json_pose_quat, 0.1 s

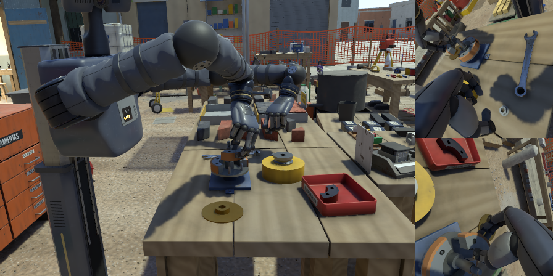R 446 -40 110, -38 -6 -92, 52 -84 -16, 19, tips 15 28 124, 23 63 125, 7 62 125, -10 43 56, -22 42 51. L 555 216 86, 0 0 -100, 58 81 0, 15, tips 17 -26 106, 17 -68 107, 6 -44 74, -10 -41 66, -21 -38 59. Base. Camera 509 -911 415, -16 94 -29, 99 15 -5
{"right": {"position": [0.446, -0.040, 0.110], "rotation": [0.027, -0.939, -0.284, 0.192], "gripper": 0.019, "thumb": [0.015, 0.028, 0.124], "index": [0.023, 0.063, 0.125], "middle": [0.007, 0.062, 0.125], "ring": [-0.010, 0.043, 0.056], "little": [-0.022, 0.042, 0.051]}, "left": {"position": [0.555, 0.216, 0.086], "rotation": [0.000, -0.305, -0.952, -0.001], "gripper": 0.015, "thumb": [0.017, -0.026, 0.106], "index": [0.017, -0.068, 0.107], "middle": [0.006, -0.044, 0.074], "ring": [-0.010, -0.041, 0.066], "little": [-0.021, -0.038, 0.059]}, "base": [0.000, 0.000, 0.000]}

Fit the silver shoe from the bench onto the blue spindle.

{"right": {"position": [0.443, -0.037, 0.099], "rotation": [0.029, -0.942, -0.275, 0.192], "gripper": 0.004, "thumb": [0.016, 0.046, 0.118], "index": [0.022, 0.053, 0.122], "middle": [0.006, 0.053, 0.121], "little": [-0.021, 0.042, 0.051]}, "left": {"position": [0.556, 0.216, 0.086], "thumb": [0.017, -0.026, 0.107], "middle": [0.006, -0.043, 0.074], "ring": [-0.010, -0.041, 0.065], "little": [-0.021, -0.039, 0.059]}}
